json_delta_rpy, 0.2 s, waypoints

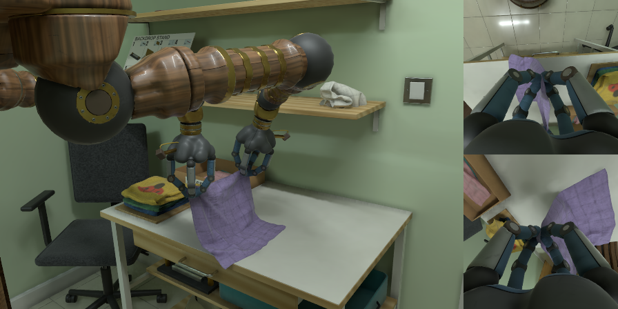R 818 26 184, 2 37 -93, -97 -22 -11, 3, tips 0 -12 175, 11 0 173, 2 11 174, -10 -2 174. L 548 25 197, -1 7 -100, -66 75 5, 3, tips 0 12 175, 8 -2 173, -2 -11 174, -10 3 174. Base. Camera -219 -731 617, 76 59 -28, 61 -79 -4

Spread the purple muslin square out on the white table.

{"right": {"position": {"x": -0.7, "y": 14.3, "z": -11.9}, "rotation": {"roll": 1.6, "pitch": -1.2, "yaw": 3.5}, "grip": 0.00, "thumb": {"thumb_x": 0.0, "thumb_y": 15.0, "thumb_z": -10.2}, "index": {"index_x": -22.8, "index_y": -0.1, "index_z": -16.0}, "middle": {"middle_x": -2.0, "middle_y": -22.7, "middle_z": -16.8}, "ring": {"ring_x": 22.8, "ring_y": 2.3, "ring_z": -16.1}}, "left": {"position": {"x": 0.8, "y": 15.4, "z": -11.7}, "rotation": {"roll": 1.0, "pitch": -0.4, "yaw": 0.0}, "grip": 0.00, "thumb": {"thumb_x": 0.0, "thumb_y": -14.9, "thumb_z": -10.1}, "index": {"index_x": -21.4, "index_y": 1.8, "index_z": -16.1}, "middle": {"middle_x": 1.9, "middle_y": 23.8, "middle_z": -17.4}, "ring": {"ring_x": 22.5, "ring_y": -2.8, "ring_z": -16.0}}, "base": {"forward": -0.1, "left": -0.1, "turn_left": 0.0}}
